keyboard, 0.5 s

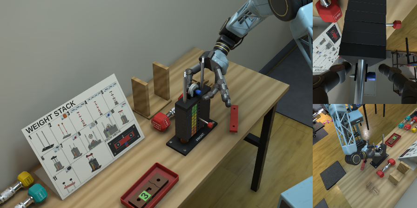R 114 954 1159, -54 55 -64, 78 3 -62, 58, tips 0 -42 176, 30 125 157, 0 40 178, -30 125 157. Camera 1186, -3 66 75, 100 4 0

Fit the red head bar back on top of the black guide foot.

> d60 r1 w74 i6 q4 l5 x5 thumb 0 4 0 middle 0 -5 0
